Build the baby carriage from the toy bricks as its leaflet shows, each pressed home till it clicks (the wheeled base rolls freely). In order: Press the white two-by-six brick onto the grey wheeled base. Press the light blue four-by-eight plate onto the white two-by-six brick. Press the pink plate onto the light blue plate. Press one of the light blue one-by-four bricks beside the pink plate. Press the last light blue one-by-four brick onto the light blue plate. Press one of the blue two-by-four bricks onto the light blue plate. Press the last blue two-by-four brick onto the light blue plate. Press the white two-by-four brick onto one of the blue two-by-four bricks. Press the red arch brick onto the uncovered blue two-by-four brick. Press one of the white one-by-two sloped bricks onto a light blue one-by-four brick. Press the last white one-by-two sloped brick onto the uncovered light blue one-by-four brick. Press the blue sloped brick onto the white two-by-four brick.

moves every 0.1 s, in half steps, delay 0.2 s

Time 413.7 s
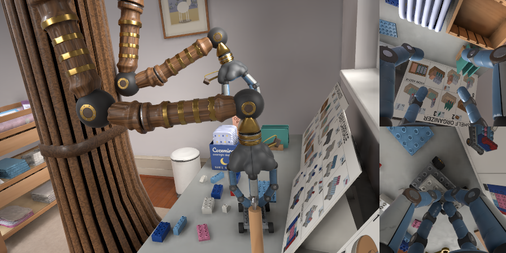C517 R530614427500600500484500401013t500482679i517500679m500514678r482501679e421536446 L548567536530595492435526572100t500560679i560500679m500440679r440500679e421535549

R490504458t500502500m501511505r501500500
R489506457t500503503m501506504
R491506465
R493508475
R496508486t500494502m499495499
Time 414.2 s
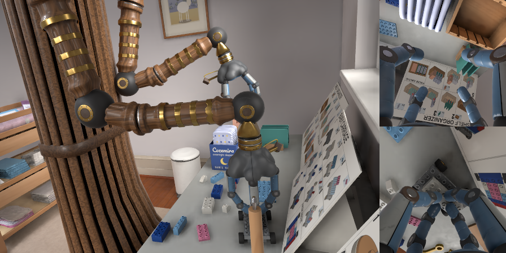C517 R529614417500600500484500401015t500487677i517500679m500521679r482499678e421536445 L547567537530595492435526572100t500560679i560500679m500440679r440500679e421534549

R496506495t500489503m499492498
R497500499t500486504m499492499
R498494501t500488504m499495500
Rt500495502m500500501
R496500502t500505499m501504501
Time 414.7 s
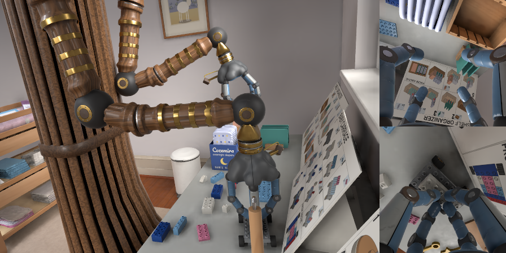C517 R528614414500600500484500401017t500476681i517500679m499512678r482499678e421536444 L547567537530595492435526572100t500560679i560500679m500440679r440500679e421534549

R496498502t500509497m501505501 L495500504500500500500
Rt500508497
hold
Rm500501500
Rt500501500
